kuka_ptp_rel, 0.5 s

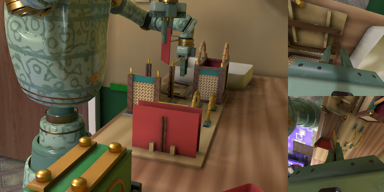R joints 116 5 -95 95 -105 103 -71, 405 46 256, -1 0 -100, 79 61 -1, 3. L joints 27 68 -28 119 106 -115 78, 383 372 70, -1 0 -100, -5 100 0, 30. Torso joints 308. Base. Camera 753 -988 406, -36 88 -31, 92 39 3

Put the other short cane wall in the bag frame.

R: PTP_REL {A1 2.31, A2 -11.32, A3 0.12, A4 -6.13, A5 3.95, A6 -2.06, A7 -35.31}
R: GRIP(0.2)
